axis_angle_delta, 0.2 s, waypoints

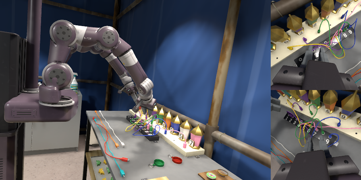R 532 -94 984, 44 52 -74, 65 -75 -14, 22. L 576 139 990, 45 -37 -81, -68 -74 -4, 22. Base. Camera 81 -902 1223, 40 91 -12, 91 -39 12

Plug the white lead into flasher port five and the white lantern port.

right position: -2.7 -0.9 0.3; rotation: -0.47 0.60 0.65 10.0
left position: -3.1 4.1 -0.3; rotation: 0.80 0.51 -0.32 11.0
base: 0.0 0.0 0.0
